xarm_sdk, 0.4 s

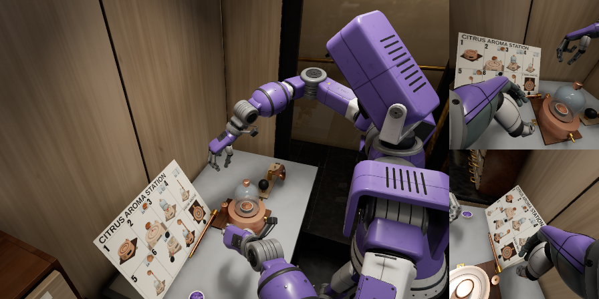R 525 -55 1122, 1 -1 -100, 73 68 0, 18, tips 14 30 124, 23 63 126, 6 63 126, -10 40 66. L 366 137 1033, 6 -70 -71, -100 -8 0, 44, tips 15 -17 124, 24 -76 125, 6 -76 125, -10 -40 66. Base. Camera 139 681 1749, 37 -74 -55, -91 -41 -5
right.set_servo_cartesian([524.7, -54.7, 1122.1, 179.8, 0.7, 132.9])
right.set_gripper_position(160)
right.move_thumb(14.5, 30.0, 124.5)
right.move_index(23.4, 62.9, 125.6)
right.move_middle(6.2, 63.2, 125.5)
right.move_ring(-9.9, 40.2, 65.7)
left.set_servo_cartesian([365.8, 137.3, 1033.3, -179.9, -44.9, -85.6])
left.set_gripper_position(393)
left.move_thumb(15.4, -16.9, 123.9)
left.move_index(23.7, -76.2, 124.9)
left.move_middle(5.9, -76.4, 124.7)
left.move_ring(-10.1, -40.5, 66.0)
base.move(0.0, 0.0, 0.0)

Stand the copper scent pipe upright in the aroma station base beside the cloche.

right.set_servo_cartesian([525.7, -54.9, 1121.0, 180.4, 0.2, 173.0])
right.set_gripper_position(5)
right.move_thumb(14.6, 39.1, 124.9)
right.move_index(23.4, 53.4, 125.6)
right.move_middle(6.2, 53.5, 125.7)
right.move_ring(-9.9, 40.3, 65.4)
left.set_servo_cartesian([366.2, 137.3, 1032.8, -180.0, -44.9, -85.6])
left.set_gripper_position(394)
left.move_thumb(15.5, -17.4, 123.9)
left.move_index(23.7, -76.0, 124.9)
left.move_middle(5.9, -75.8, 124.7)
left.move_ring(-10.1, -40.7, 65.4)
